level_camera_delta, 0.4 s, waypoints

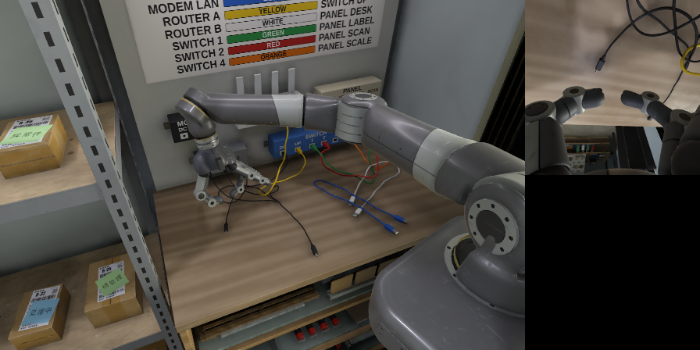R -128 605 714, 18 97 -13, 87 -10 49, 21, tips 0 -23 158, 30 125 157, 0 21 160, -30 125 157. Base. Camera 711, -2 59 81, 100 4 0

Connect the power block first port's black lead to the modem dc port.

R490541477508558503499t500500500i500500500m500501499 B500500500
